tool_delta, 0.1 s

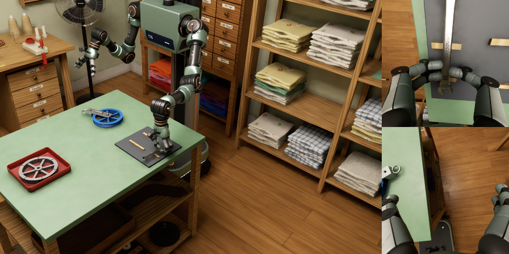R -590 950 1955, -37 83 -42, -67 8 74, 126, tips 0 -95 132, 12 94 133, -12 94 134. L -98 1066 1375, 2 100 -5, -73 5 68, 9, tips 0 14 129, 12 -12 130, -12 -12 130. Base. Camera 1087, 2 56 83, 100 -4 0

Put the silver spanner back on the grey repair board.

R500500500i500501500m500500500 L500500508500500500491t500488494i500512494m500510494 B500500500
